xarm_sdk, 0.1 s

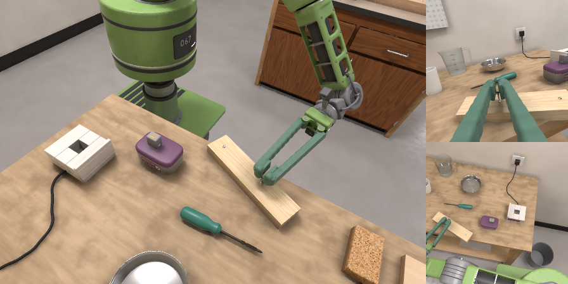R 680 -364 975, -27 -94 -21, -96 28 -1, 6. Camera 713 -729 1471, -29 58 -76, 86 51 6
arm.set_servo_cartesian([679.6, -364.3, 975.5, -177.3, -78.0, -108.6])
arm.set_gripper_position(34)

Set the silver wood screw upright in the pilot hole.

arm.set_servo_cartesian([679.6, -364.3, 972.6, -177.3, -77.8, -108.6])
arm.set_gripper_position(0)
